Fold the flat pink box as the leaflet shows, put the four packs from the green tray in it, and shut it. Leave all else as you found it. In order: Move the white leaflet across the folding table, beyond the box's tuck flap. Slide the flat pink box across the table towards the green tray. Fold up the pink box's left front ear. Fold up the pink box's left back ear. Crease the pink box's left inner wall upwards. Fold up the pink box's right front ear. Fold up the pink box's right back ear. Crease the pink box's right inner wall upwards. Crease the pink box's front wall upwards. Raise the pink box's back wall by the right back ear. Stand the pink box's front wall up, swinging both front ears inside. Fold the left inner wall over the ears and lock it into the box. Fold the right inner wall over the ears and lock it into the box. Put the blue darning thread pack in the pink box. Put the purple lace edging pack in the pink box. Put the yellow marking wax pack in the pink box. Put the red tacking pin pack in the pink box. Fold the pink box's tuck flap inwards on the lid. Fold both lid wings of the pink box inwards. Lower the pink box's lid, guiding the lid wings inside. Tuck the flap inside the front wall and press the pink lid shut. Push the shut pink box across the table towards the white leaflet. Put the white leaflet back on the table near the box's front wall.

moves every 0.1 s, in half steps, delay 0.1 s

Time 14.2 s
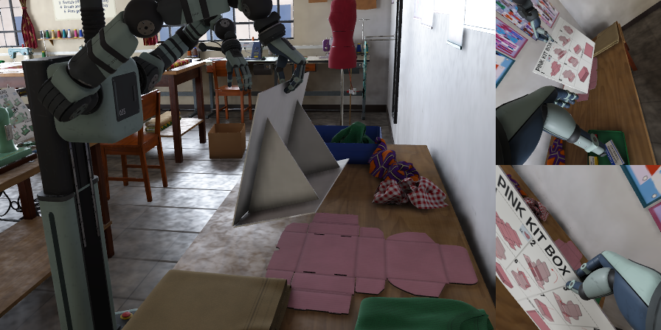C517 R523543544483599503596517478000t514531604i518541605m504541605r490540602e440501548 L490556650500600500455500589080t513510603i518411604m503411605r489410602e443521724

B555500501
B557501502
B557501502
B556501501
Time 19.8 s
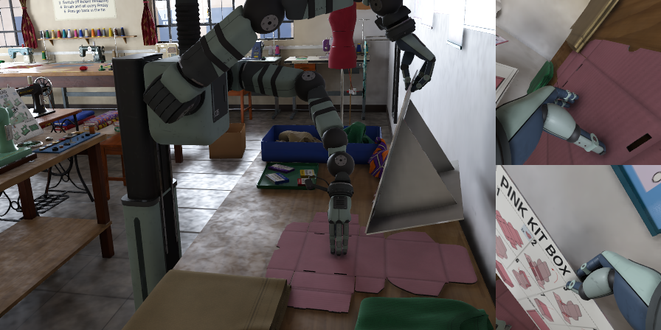C517 R590543530484599503596517479000t513532604i517542605m504541605r490539602e507500533 L550641536500600498516502599080t513509604i518411604m504407605r489410602e543554619

L516508576t500503499m499504501e518492557
R497498503 L516508574m500505501e517498555
L515508571m500506501
L514508569t501503499m500506501
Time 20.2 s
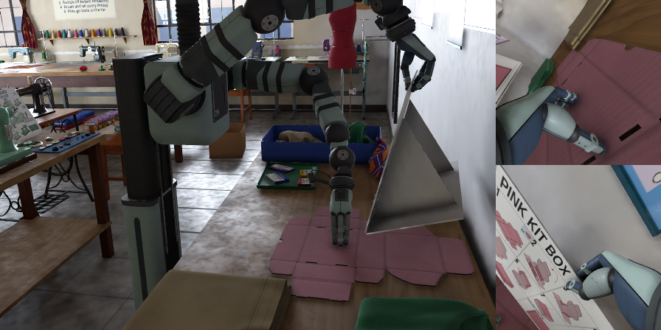C517 R590543530484599503596517479000t513532604i517542605m504541605r490539602e507500533 L553641549501600498516502599080t512509604i518411604m503407605r489410602e547552630

L508508549t501503499m500507501
Lt501503499
Lt501503499m500507501
hold
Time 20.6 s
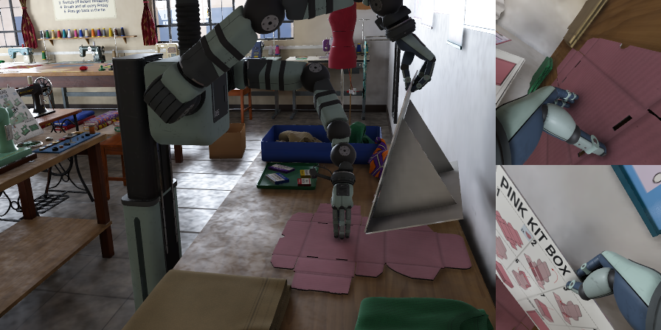C517 R590543530484599503596517479000t513532604i517542605m504541605r490539602e507500533 L556641558500600498516502599080t513511603i518411604m503408605r489410602e548550637

Lm500507501
L499512510m500507502
L500514513m500508502
L504516531t500501500
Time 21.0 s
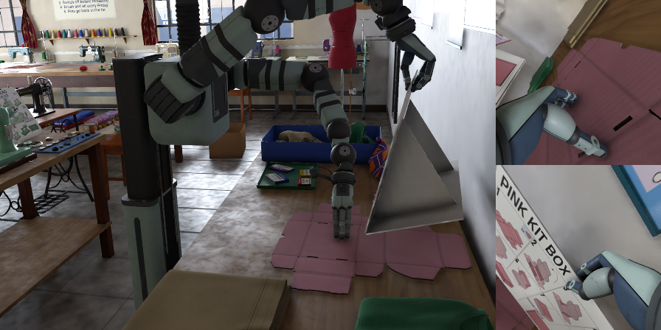C517 R590543530484599503596517479000t513532604i517542605m504541605r490539602e507500533 L556641557500600497516503599080t513512603i518411604m503409604r489410602e548550637

L508516549
L511516563t500501500
L506516566t501501499m500509502
L487516561m500509502
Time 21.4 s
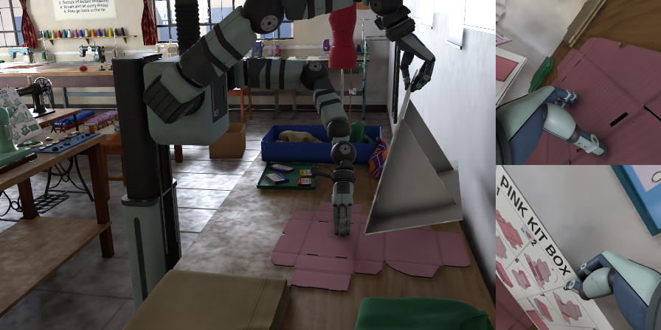C517 R590543530484599503596517479000t513532604i517542605m504541605r490539602e507500533 L557641563501600497516503599080t512510603i518411604m503409605r489410602e549549641

L465516551m500510502
L447516543t502501500
L436516537t503498501e500506525
L431514533t504496502e500510525
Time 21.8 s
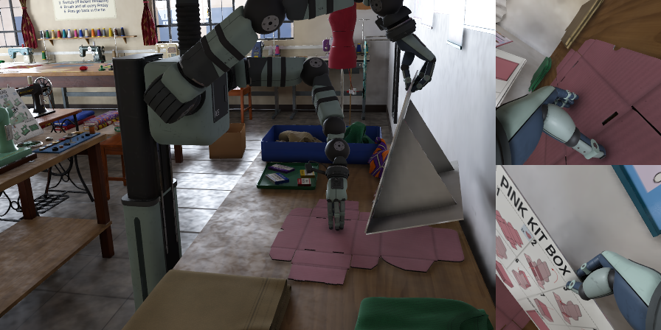C517 R590543530483599503596517479000t513532604i517542605m504541605r490539602e507500533 L553641571501600497515503599080t511512602i518411604m501409605r489410602e549547649

L430514530506500502500t505495502m503509502
L430514528t506494502m504509502
L430514528t506494502
L430514528t506494502m504508502
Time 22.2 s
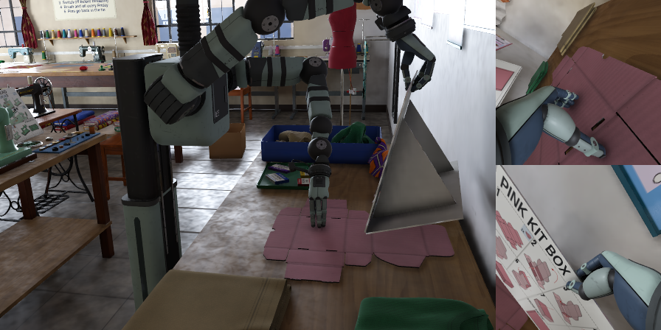C517 R590543531484599503596517479000t513532604i517542605m504541605r490539602e507501533 L541641576502600497514503599080t511511603i518411604m501411605r489410602e549547654

L430514528t505494502m504508502
L430514528t505494502m504507502
L430514528m504507502e497522508
L430514528t504494501m503507502
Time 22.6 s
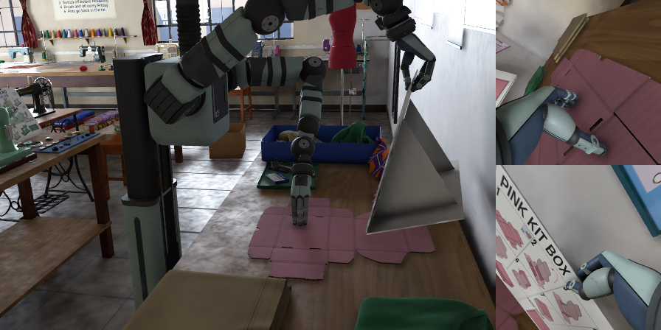C517 R590543531484599503596517479000t513532604i517542605m504541605r490539602e507501533 L529641580501600497515503599080t513510603i518411604m503411605r489410602e549547656

L430514528
L432514529
L437514527t504496500m502507501
L455514520t504498500
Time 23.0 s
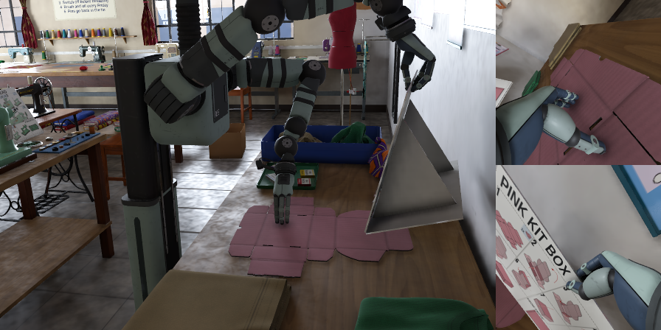C517 R590543531484599503596517479000t513532604i517542605m504541605r490539602e507500533 L517641584501600497515503599080t513508603i518411604m504410606r489410602e548550658

hold
Lt507499500
Lt507499500
Rt502532482i498482491r500498499 Lt508499500
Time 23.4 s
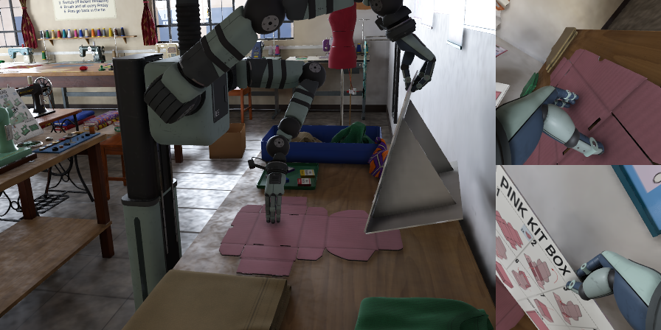C517 R590543530484599503596517479000t513532604i517542605m504541605r490539602e507500533 L512641585501600498515502599080t511508603i518411604m504412605r489410602e548551658

Lm501505502
hold
Lt507499501m500504502
hold
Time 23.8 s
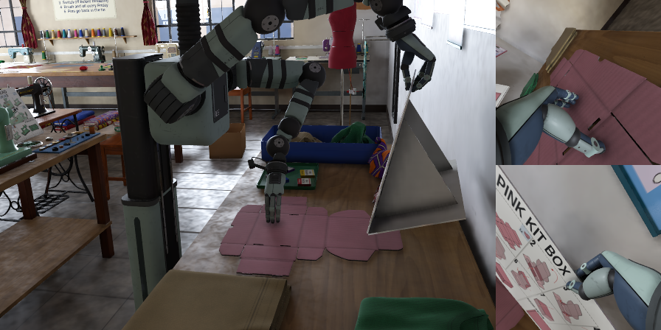C517 R590543531484599503596517479000t513532604i518542605m504541605r489540602e507500533 L512641585501600497515502599080t513508603i518411604m505412605r489410602e548551658

Lm500503501
Lt505498500
Lm500502501
Lt504498500
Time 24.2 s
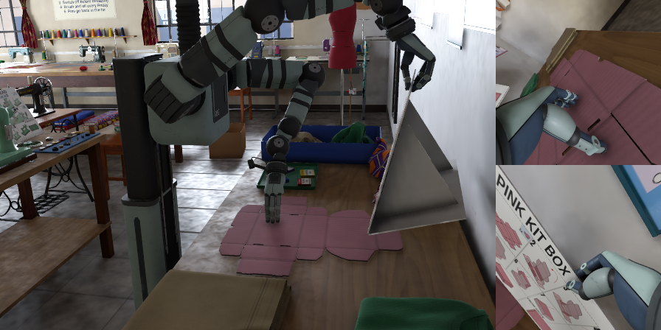C517 R590543530484599503596517479000t513532604i518542605m504541605r489540602e507500533 L512641585501600497515503599080t515509603i518411604m504412605r489410602e548552658

Lm500501501
Lt503498500
hold
Ri497483492r501497499
